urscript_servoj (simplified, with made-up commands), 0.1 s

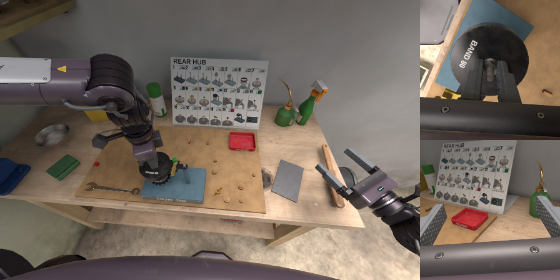R joints 38 107 -100 124 53 23 -109, 414 -334 214, 86 51 0, 51 -86 0, 110. L joints 126 49 -122 126 -74 16 97, 390 199 181, 0 1 -100, 91 41 0, 16. Torso joints 797. Base. Camera 129 4 623, 63 5 -78, 8 -100 0
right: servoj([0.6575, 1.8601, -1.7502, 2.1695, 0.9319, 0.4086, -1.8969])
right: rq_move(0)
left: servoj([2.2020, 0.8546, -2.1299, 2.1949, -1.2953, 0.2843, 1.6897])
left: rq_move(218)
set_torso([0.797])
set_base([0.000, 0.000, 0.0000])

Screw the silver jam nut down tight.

right: servoj([0.6575, 1.8589, -1.7501, 2.1685, 0.9316, 0.4083, -1.8968])
left: servoj([2.2296, 0.8386, -2.1670, 2.1929, -1.2691, 0.2983, 1.2523])
left: rq_move(255)
set_base([0.000, 0.000, -0.0003])
